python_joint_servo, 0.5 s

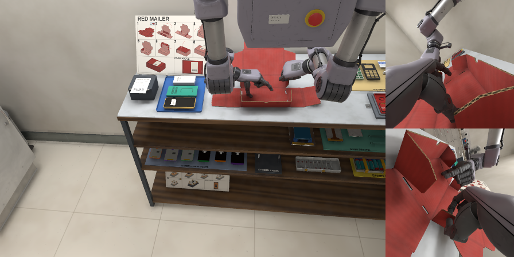R joints -14 -9 99 43 -64 -122, 380 -83 55, 57 12 -81, -7 99 9, 0, tips 15 34 109, 21 48 108, 5 45 63, -12 43 56, -28 40 51. L joints -7 -4 85 63 -83 -99, 305 37 40, 1 -48 -88, -4 88 -48, 59, tips 16 4 123, 25 -97 126, 5 -43 75, -11 -40 66, -27 -38 60. Torso joints 673. Base. Camera -864 128 987, 69 15 -71, 12 -99 -9
right.servo_j([-0.240, -0.157, 1.724, 0.749, -1.111, -2.121])
right.gripper.move(0.000)
right.move_thumb(0.015, 0.034, 0.109)
right.move_index(0.021, 0.048, 0.108)
right.move_middle(0.005, 0.045, 0.063)
right.move_ring(-0.012, 0.043, 0.056)
right.move_little(-0.028, 0.040, 0.051)
left.servo_j([-0.117, -0.066, 1.477, 1.091, -1.452, -1.735])
left.gripper.move(0.059)
left.move_thumb(0.016, 0.004, 0.123)
left.move_index(0.025, -0.097, 0.126)
left.move_middle(0.005, -0.043, 0.075)
left.move_ring(-0.011, -0.040, 0.066)
left.move_little(-0.027, -0.038, 0.060)
torso.move(0.673)
base.move(0.000, 0.000, 0.000)

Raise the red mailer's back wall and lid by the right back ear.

right.servo_j([-0.342, -0.130, 1.724, 0.884, -1.000, -2.291])
right.move_thumb(0.020, 0.059, 0.093)
right.move_index(0.020, 0.031, 0.094)
right.move_ring(-0.012, 0.042, 0.056)
right.move_little(-0.028, 0.041, 0.051)
left.servo_j([-0.099, -0.053, 1.405, 1.149, -1.444, -1.801])
left.gripper.move(0.071)
left.move_thumb(0.008, 0.016, 0.120)
left.move_index(0.025, -0.098, 0.126)
left.move_ring(-0.011, -0.040, 0.065)
left.move_little(-0.027, -0.037, 0.060)
torso.move(0.671)
base.move(0.000, 0.000, 0.001)
